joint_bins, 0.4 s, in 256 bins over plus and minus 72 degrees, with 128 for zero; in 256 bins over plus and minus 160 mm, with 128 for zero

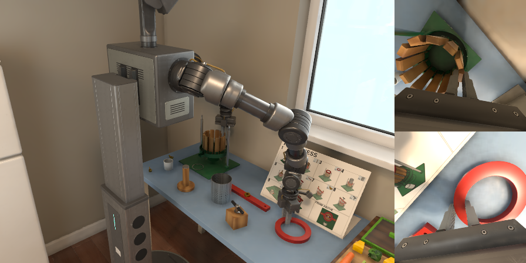R joints 58 51 -121 72 -31 -4 -35, 394 -499 775, 0 0 -100, -50 -87 0, 23. L joints 84 -5 -127 60 -55 12 9, 572 46 944, 0 0 -100, 47 -88 0, 11. Torso joints 925. Base. Camera -642 -1034 1667, 62 67 -40, 74 -68 1

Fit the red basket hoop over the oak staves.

150 143 126 156 111 120 133 1 128 128 128 129 128 127 128 62 129 128 128 128
